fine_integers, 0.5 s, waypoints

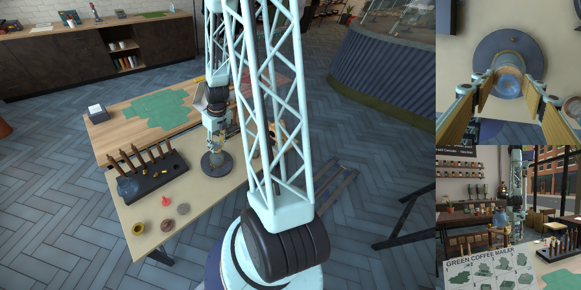R 523 -195 898, 0 0 -100, 0 -100 0, 54. Base. Camera 42 163 1581, 53 -40 -75, -60 -80 0
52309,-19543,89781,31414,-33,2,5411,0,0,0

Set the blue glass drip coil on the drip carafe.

52431,-19502,89484,31464,-27,67,4482,6,-7,-1
